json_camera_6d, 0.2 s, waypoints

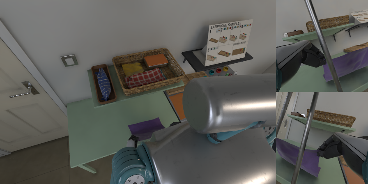R 235 255 981, -74 12 66, -22 -97 -8, 0, tips 16 41 125, 22 49 125, 7 48 126. L -8 316 919, 34 -15 93, 22 97 8, 0, tips 12 -41 124, 21 -49 125, 4 -50 126. Base. Camera 1095, 6 -58 -81
{"right": {"position": [0.235, 0.255, 0.981], "rotation": [-0.630, 0.208, -0.749, -0.225, -0.971, -0.080], "gripper": 0.000, "thumb": [0.016, 0.041, 0.125], "index": [0.022, 0.049, 0.125], "middle": [0.007, 0.048, 0.126]}, "left": {"position": [-0.008, 0.316, 0.919], "rotation": [0.914, -0.180, -0.363, 0.222, 0.972, 0.078], "gripper": 0.000, "thumb": [0.012, -0.041, 0.124], "index": [0.021, -0.049, 0.125], "middle": [0.004, -0.050, 0.126]}, "base": [0.000, 0.000, 0.000]}

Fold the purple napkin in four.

{"right": {"position": [0.234, 0.241, 0.969], "rotation": [-0.639, 0.162, -0.752, -0.245, -0.970, -0.001], "gripper": 0.000, "thumb": [0.017, 0.067, 0.114], "index": [0.020, 0.032, 0.118], "middle": [0.005, 0.040, 0.121]}, "left": {"position": [-0.009, 0.301, 0.908], "rotation": [0.903, -0.223, -0.368, 0.242, 0.970, 0.005], "gripper": 0.000, "thumb": [0.018, -0.066, 0.114], "index": [0.019, -0.033, 0.117], "middle": [0.005, -0.040, 0.121]}, "base": [0.000, 0.000, 0.000]}
